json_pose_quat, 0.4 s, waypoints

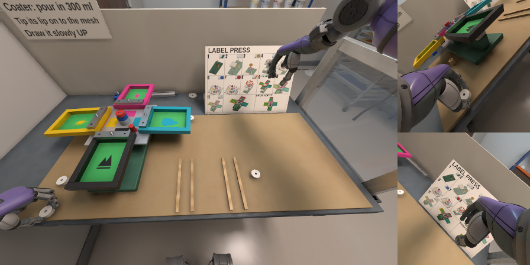R 618 -304 229, 0 0 -100, 97 25 0, 39, tips 15 20 124, 24 73 125, 6 74 125, -10 40 66. L 268 431 29, 0 0 -100, -95 31 0, 21, tips 15 -29 124, 23 -65 126, 6 -64 125, -10 -41 58. Base. Head -3 50. Camera 177 -3 464, 65 -3 -76, -4 -100 0
{"right": {"position": [0.618, -0.304, 0.229], "rotation": [0.001, -0.611, -0.792, 0.000], "gripper": 0.039, "thumb": [0.015, 0.020, 0.124], "index": [0.024, 0.073, 0.125], "middle": [0.006, 0.074, 0.125], "ring": [-0.010, 0.040, 0.066]}, "left": {"position": [0.268, 0.431, 0.029], "rotation": [0.002, 0.588, -0.809, 0.000], "gripper": 0.021, "thumb": [0.015, -0.029, 0.124], "index": [0.023, -0.065, 0.126], "middle": [0.006, -0.064, 0.125], "ring": [-0.010, -0.041, 0.058]}, "base": [0.000, 0.000, 0.000], "head": [-0.044, 0.868]}

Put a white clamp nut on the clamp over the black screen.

{"right": {"position": [0.618, -0.304, 0.228], "thumb": [0.015, 0.019, 0.124], "middle": [0.006, 0.073, 0.125], "ring": [-0.010, 0.040, 0.065]}, "left": {"position": [0.308, 0.429, 0.079], "rotation": [0.005, 0.662, -0.749, -0.003], "gripper": 0.006, "thumb": [0.018, -0.057, 0.113], "index": [0.021, -0.049, 0.120], "middle": [0.005, -0.051, 0.120], "ring": [-0.010, -0.042, 0.056]}, "head": [-0.061, 0.866]}
